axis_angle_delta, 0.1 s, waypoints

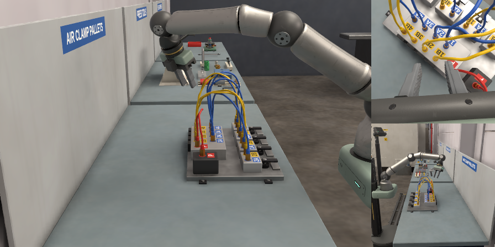R 626 -158 272, -32 -34 -89, -72 70 0, 36. Base. Camera 587 1189 552, 3 -95 -30, -100 -3 -2

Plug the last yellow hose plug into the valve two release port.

position: -1.2 1.3 4.5; rotation: -0.40 0.69 0.61 1.3; gripper: 7.6
base: 0.0 0.0 0.0
